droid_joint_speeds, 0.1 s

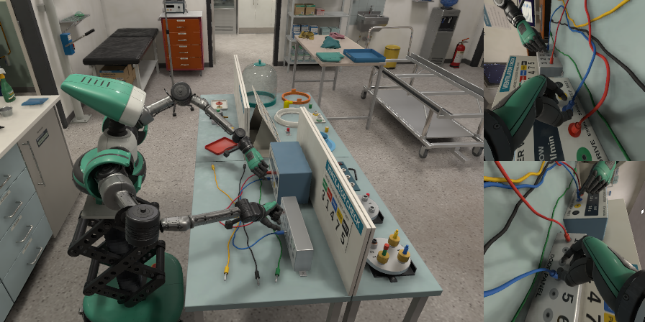R joints 112 72 -113 92 118 -28 -85, 632 -338 66, 65 -17 -74, 28 96 1, 5, tips 15 34 123, 15 65 125, 6 44 75, -10 40 66, -21 39 59. L joints 127 14 -142 78 20 16 45, 662 -7 65, 66 -11 -75, 16 99 -1, 12, tips 15 -28 124, 15 -66 125, 6 -43 74, -10 -40 66, -22 -39 60. Torso joints 210. Base. Camera 316 -1243 953, 16 83 -53, 98 -19 1

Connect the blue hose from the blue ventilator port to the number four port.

[0.00, -0.01, 0.00, -0.01, 0.00, 0.00, 0.00, 0.58, 0.003, -0.017, -0.008, 0.000, 0.000, 0.000, 0.000, 0.000, 0.000, 0.000, 0.000, 0.000, 0.000, 0.000, 0.000, 0.01, 0.00, 0.00, 0.00, 0.00, 0.00, 0.01, 0.87, 0.000, 0.000, 0.000, 0.000, 0.000, 0.000, 0.000, 0.000, 0.000, 0.000, 0.000, 0.000, 0.000, 0.000, 0.000, 0.000, 0.000, 0.000, 0.00]
